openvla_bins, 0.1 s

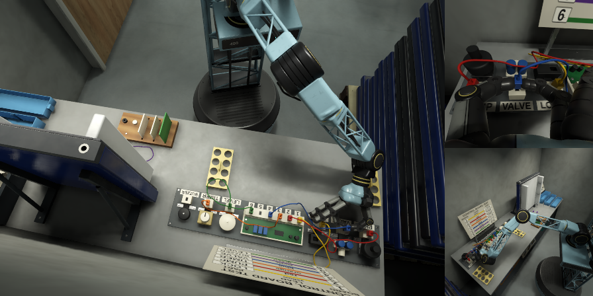R 469 305 1013, -22 97 13, -97 -23 10, 7, tips 0 -18 157, 30 124 157, 0 13 159, -30 127 155. Base. Camera 1140, -3 -37 -93

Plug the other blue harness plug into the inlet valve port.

128 129 130 128 128 128 0 128 128 128 128 128 128 128 128 128 128 128 128 128 128 128
